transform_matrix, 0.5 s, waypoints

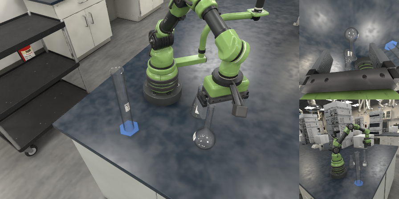R 348 78 1027, 0 1 -100, 0 -100 -1, 94. Camera 695 -164 1446, -71 10 -69, 20 98 -7
matrix: 1.000 0.000 0.003 0.348 0.000 -1.000 0.005 0.078 0.003 -0.005 -1.000 1.027; gripper: 0.094

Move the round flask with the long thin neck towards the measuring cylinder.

matrix: 1.000 0.000 0.001 0.312 0.000 -1.000 0.003 0.074 0.001 -0.003 -1.000 0.986
